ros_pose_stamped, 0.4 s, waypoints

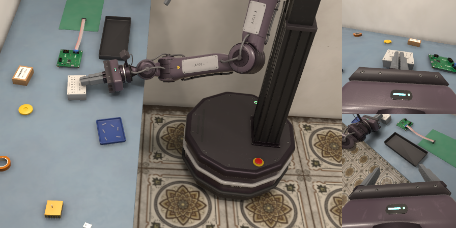R 429 -4 133, 45 60 -66, 77 -63 -4, 110. L 617 403 44, 95 30 -11, 30 -95 0, 3. Camera 297 1601 1187, 1 -69 -72, -99 -9 7
right_pose: {position: {x: 0.4292, y: -0.0041, z: 0.1325}, orientation: {x: -0.826, y: -0.383, z: -0.365, w: 0.195}}
right_gripper: {position: 0.1100}
left_pose: {position: {x: 0.6166, y: 0.4033, z: 0.0441}, orientation: {x: -0.736, y: -0.113, z: -0.660, w: 0.104}}
left_gripper: {position: 0.0027}

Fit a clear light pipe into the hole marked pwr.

right_pose: {position: {x: 0.4296, y: -0.0041, z: 0.1323}, orientation: {x: -0.826, y: -0.383, z: -0.366, w: 0.195}}
left_pose: {position: {x: 0.6167, y: 0.4028, z: 0.0382}, orientation: {x: -0.737, y: -0.113, z: -0.658, w: 0.103}}
left_gripper: {position: 0.0005}
